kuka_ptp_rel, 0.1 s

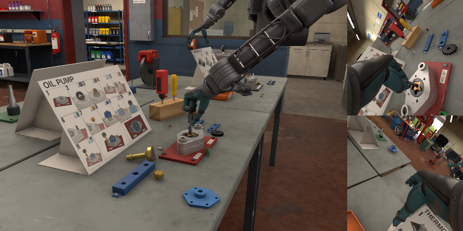R joints 14 147 -41 142 83 -8 46, 355 -418 309, 0 0 -100, 100 0 0, 96, tips 15 -12 123, 21 106 124, 4 106 125, -13 107 122. L joints 51 102 -92 107 158 -26 -115, 375 476 107, 27 1 -96, -53 83 -14, 0, tips 18 -36 124, 16 -55 126, 7 -45 63, -10 -43 55. Torso joints 441. Base. Camera 363 1449 417, 7 -95 -29, -100 -8 1

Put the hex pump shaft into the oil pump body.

L: PTP_REL {A1 0.03, A2 0.02, A3 -0.18, A4 0.13, A5 0.26, A6 0.52, A7 0.02}
